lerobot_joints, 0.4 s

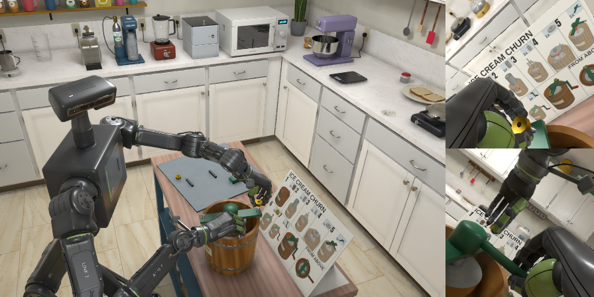R joints 32 51 -40 123 20 -31 39, 524 -117 1039, 59 38 -71, 60 38 71, 7, tips 15 35 124, 21 60 125, 4 55 126, -12 52 122, -28 54 110. L joints 80 1 -63 70 32 -104 74, 602 -5 1058, -1 0 -100, -92 -39 1, 18, tips 16 -30 124, 21 -62 125, 4 -64 125, -12 -57 122, -28 -59 109. Torso joints 449. Base. Camera 489 -1047 1946, -2 84 -54, 100 3 1
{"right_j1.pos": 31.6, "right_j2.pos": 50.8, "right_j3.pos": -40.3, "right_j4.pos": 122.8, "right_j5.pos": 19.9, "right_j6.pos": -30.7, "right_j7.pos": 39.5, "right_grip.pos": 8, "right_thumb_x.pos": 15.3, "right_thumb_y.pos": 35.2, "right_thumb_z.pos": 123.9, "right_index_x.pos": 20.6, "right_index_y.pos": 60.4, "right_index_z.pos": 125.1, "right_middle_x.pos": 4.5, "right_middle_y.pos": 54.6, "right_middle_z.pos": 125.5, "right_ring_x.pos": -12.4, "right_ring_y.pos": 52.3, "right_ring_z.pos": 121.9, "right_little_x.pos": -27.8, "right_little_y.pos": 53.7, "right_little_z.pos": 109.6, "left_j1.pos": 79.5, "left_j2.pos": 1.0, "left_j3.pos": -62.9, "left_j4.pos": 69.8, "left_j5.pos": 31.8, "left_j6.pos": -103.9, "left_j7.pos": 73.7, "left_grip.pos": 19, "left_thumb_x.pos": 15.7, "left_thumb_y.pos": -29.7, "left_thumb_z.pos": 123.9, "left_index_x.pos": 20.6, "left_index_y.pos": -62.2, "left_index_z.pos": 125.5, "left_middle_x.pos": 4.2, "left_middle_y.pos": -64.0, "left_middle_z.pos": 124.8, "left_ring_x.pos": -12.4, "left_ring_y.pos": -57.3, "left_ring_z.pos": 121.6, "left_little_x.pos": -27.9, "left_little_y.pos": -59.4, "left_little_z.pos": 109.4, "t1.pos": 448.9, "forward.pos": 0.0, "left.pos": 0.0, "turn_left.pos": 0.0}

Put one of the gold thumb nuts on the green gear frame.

{"right_j1.pos": 31.7, "right_j2.pos": 50.8, "right_j3.pos": -40.3, "right_j4.pos": 123.0, "right_j5.pos": 20.1, "right_j6.pos": -30.8, "right_j7.pos": 39.4, "right_grip.pos": 0, "right_thumb_x.pos": 16.9, "right_thumb_y.pos": 52.0, "right_thumb_z.pos": 117.8, "right_index_x.pos": 20.2, "right_index_y.pos": 50.0, "right_index_z.pos": 121.8, "right_middle_x.pos": 4.7, "right_middle_y.pos": 48.2, "right_middle_z.pos": 122.5, "right_ring_x.pos": -12.4, "right_ring_y.pos": 52.5, "right_ring_z.pos": 121.9, "right_little_x.pos": -27.7, "right_little_y.pos": 54.6, "right_little_z.pos": 109.6, "left_j1.pos": 78.3, "left_j2.pos": 1.2, "left_j3.pos": -63.8, "left_j4.pos": 70.7, "left_j5.pos": 30.4, "left_j6.pos": -103.2, "left_j7.pos": 74.6, "left_grip.pos": 4, "left_thumb_x.pos": 16.7, "left_thumb_y.pos": -47.7, "left_thumb_z.pos": 118.9, "left_index_x.pos": 20.5, "left_index_y.pos": -51.0, "left_index_z.pos": 121.7, "left_middle_x.pos": 4.6, "left_middle_y.pos": -57.7, "left_middle_z.pos": 122.6, "left_ring_x.pos": -12.5, "left_ring_y.pos": -57.8, "left_ring_z.pos": 121.6, "left_little_x.pos": -27.8, "left_little_y.pos": -60.0, "left_little_z.pos": 109.4, "t1.pos": 449.0, "forward.pos": 0.0, "left.pos": 0.0, "turn_left.pos": 0.0}
